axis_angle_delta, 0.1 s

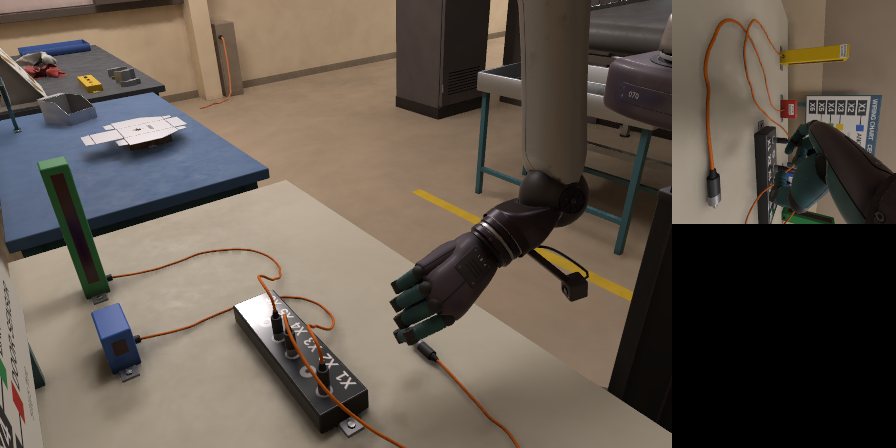R 592 44 87, 49 -54 -69, 79 61 8, 15, tips 17 26 107, 17 68 108, 7 43 75, -10 40 66, -22 39 59. Base. Camera 849 473 501, -33 -81 -48, -91 41 -6

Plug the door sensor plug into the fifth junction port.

position: -2.3 -0.5 -1.0; rotation: 0.30 0.28 -0.91 11.5; gripper: 1.4; thumb: 0.0 0.0 -0.1; index: 0.0 0.1 0.0; middle: 0.0 0.0 0.0; little: 0.0 0.0 0.0
base: 0.0 0.0 0.0
